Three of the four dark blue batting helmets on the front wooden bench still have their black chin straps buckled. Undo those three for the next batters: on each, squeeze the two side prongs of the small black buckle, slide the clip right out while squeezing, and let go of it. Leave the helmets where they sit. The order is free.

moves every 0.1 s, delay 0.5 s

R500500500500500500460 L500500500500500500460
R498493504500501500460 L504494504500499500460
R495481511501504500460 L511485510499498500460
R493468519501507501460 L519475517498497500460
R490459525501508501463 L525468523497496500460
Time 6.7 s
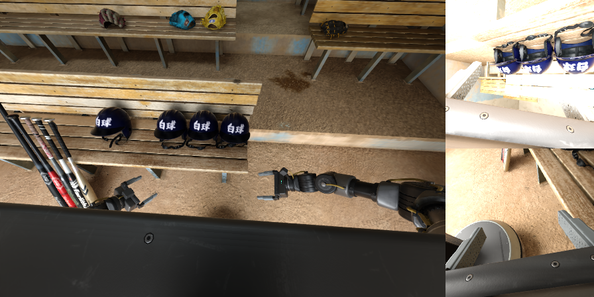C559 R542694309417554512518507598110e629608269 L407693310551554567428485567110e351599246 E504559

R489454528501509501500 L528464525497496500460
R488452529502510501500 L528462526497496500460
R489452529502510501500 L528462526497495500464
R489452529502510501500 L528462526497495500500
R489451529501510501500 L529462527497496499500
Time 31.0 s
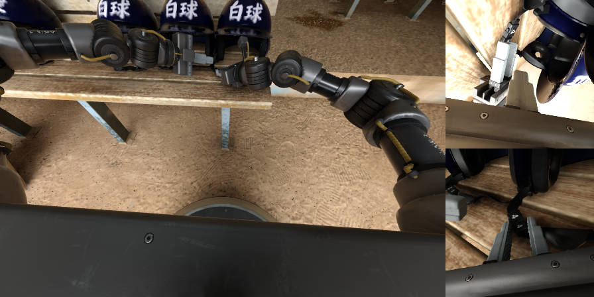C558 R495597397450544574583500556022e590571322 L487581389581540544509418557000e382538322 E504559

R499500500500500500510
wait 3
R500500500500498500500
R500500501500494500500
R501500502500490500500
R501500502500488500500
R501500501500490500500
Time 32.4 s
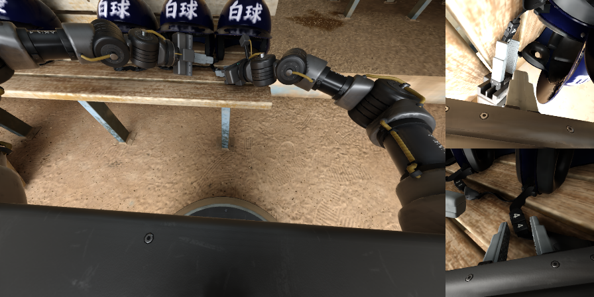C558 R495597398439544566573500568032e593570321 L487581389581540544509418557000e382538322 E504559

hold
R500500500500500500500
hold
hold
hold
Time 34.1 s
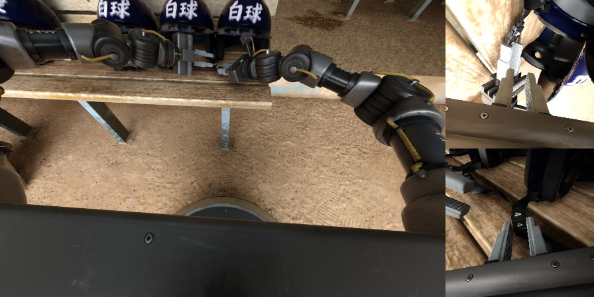C558 R496594398434542563562482576022e596566321 L487581389581540544509418557018e382538322 E504559

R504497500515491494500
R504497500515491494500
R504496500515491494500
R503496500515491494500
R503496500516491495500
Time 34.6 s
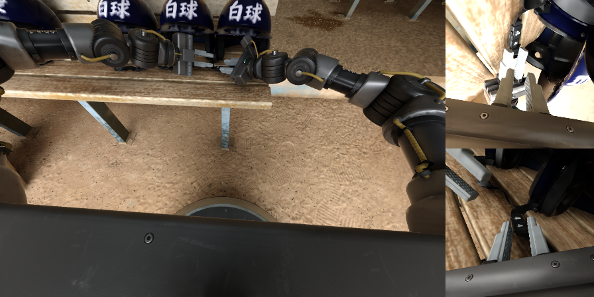C558 R498592398429535562547457578024e599566320 L487581389581540544509418557018e382538322 E504559

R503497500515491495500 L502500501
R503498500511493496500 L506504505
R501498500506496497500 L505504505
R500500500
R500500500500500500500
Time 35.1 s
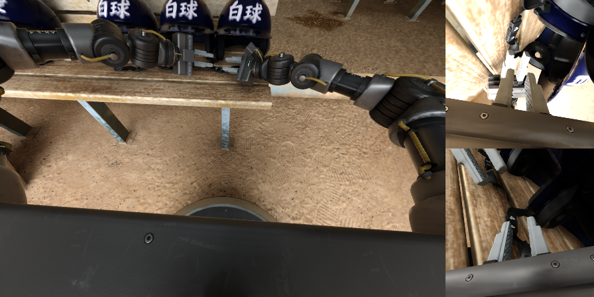C558 R500590398423527558528433569020e602566318 L487581389581540544509418557018e382538322 E504559

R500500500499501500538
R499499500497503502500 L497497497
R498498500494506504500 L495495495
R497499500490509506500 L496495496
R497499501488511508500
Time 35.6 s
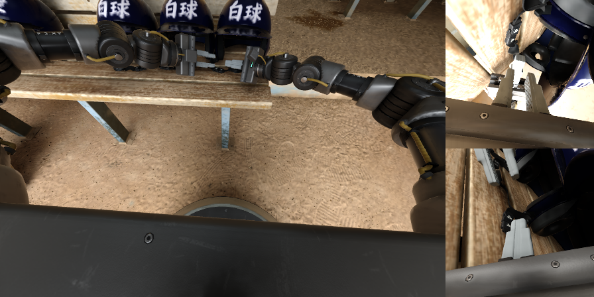C559 R500589398419522554517421559000e603565318 L489582390581540544509418557018e383539323 E504559

R497499501487512509500
R497499501487512509500
R497499500487512508500
R497500500487511508500
R497499500487512508500
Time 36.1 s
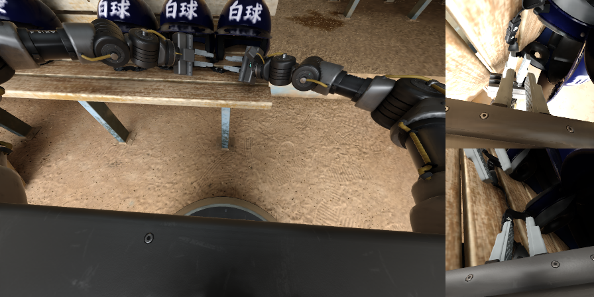C558 R500589399423523559528429565035e602567318 L487581389581540544509418557018e382538322 E504559

R496499500486512509500
R497499500486512509500
R497499500487512508500
R497499500487512508500
R497499500487512508500
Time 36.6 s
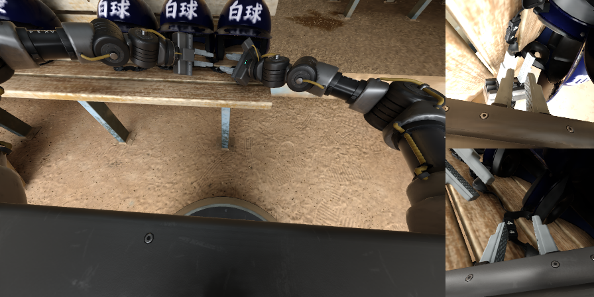C558 R498589399433527569552451570038e599569319 L487581389581540544509418557018e382538322 E504559

R497500500487512508500
R497500500487512508500
R497499499489510507500
R498500499491508505500
R498500500495504503500
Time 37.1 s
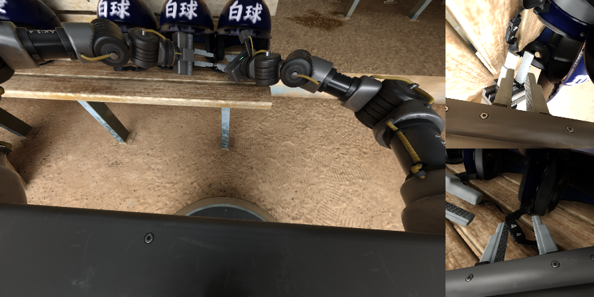C558 R497588399444535575573478565038e594569321 L487581389581540544509418557018e382538322 E504559

hold
hold
hold
R498509505500498500500
R495517510500497500500
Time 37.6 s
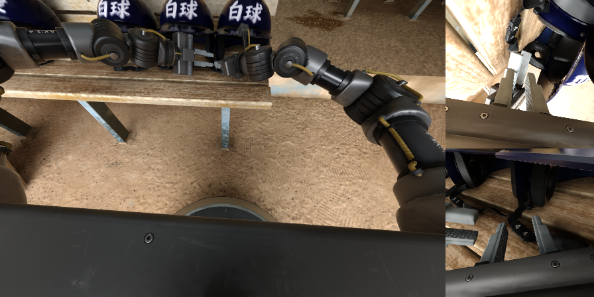C558 R495589399452543576584499553038e588568323 L487581389581540544509418557018e382538322 E504559

R495518509500497500500
R497512504
R499509500 L500500499
R499507498
R500504496
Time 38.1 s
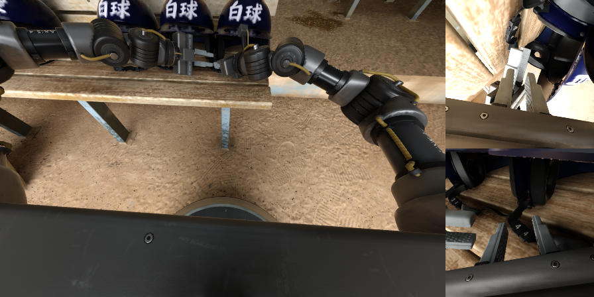C558 R494592401451544575584500555038e587570323 L487581389581540544509418557018e382538322 E504559

R501501494
R500500493
R500500495
R500500497
hold
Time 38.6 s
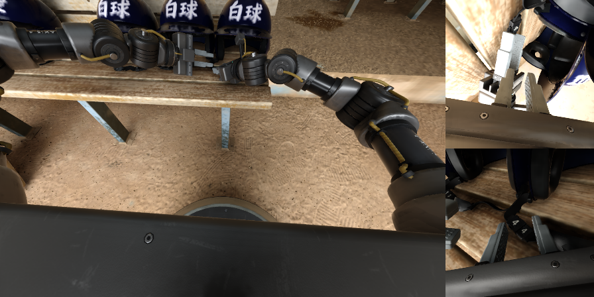C558 R493597402450544574583500556038e586573323 L487581389581540544509418557018e382538322 E504559

hold
hold
R501500503
R502500506
R501499507
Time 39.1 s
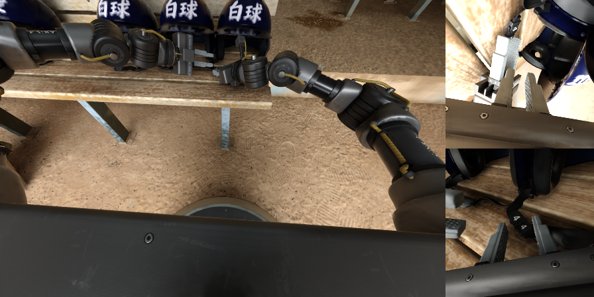C558 R493597399450544574583500556038e588573322 L487581389581540544509418557018e381538322 E504559

R500499506
R499499504
hold
hold
hold
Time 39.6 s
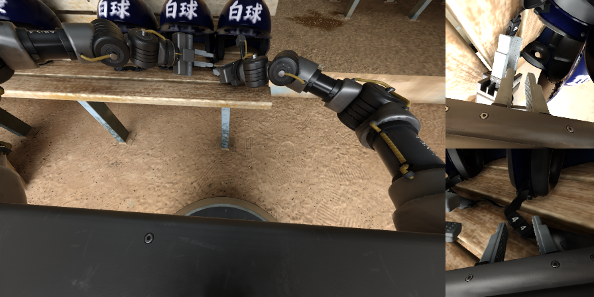C558 R494597401449544574583500556038e587573322 L487581389581540544509418557018e381538322 E504559

R499500498
R498500495
R497500494
R496500494
hold
hold
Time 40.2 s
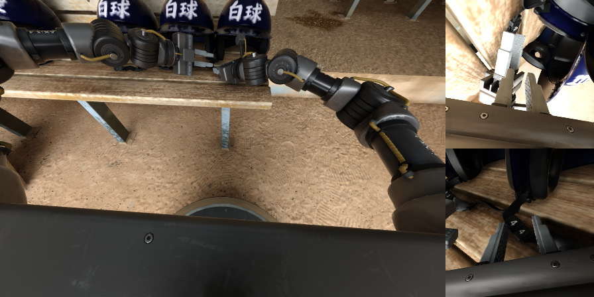C558 R493597402450544574583500556038e587573323 L487581389581540544509418557018e382538322 E504559

hold
R500500500500500500462
hold
hold
hold
